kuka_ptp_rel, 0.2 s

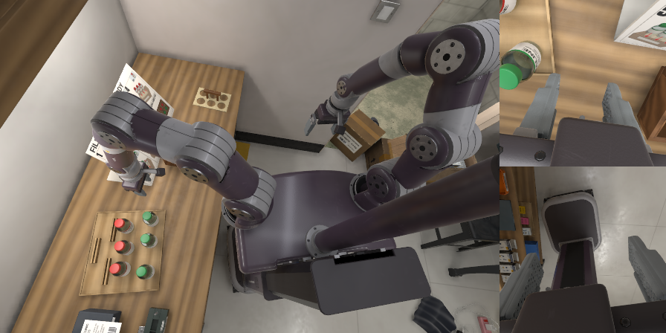R joints -13 7 19 127 0 26 13, 326 -126 334, 0 0 -100, 0 -100 0, 94. L joints 63 40 36 87 2 16 11, 234 524 153, 1 0 -100, 97 -25 1, 48. Torso joints 878. Base. Camera -103 275 1019, 40 -16 -90, -13 -98 12

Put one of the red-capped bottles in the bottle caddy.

R: PTP_REL {A1 0.08, A2 0.01, A3 0.01, A4 0.00, A5 0.04, A6 -0.01, A7 -0.11}
L: PTP_REL {A1 6.78, A2 1.35, A3 -1.24, A4 -2.06, A5 -0.34, A6 1.83, A7 -6.52}
L: GRIP(53.2)
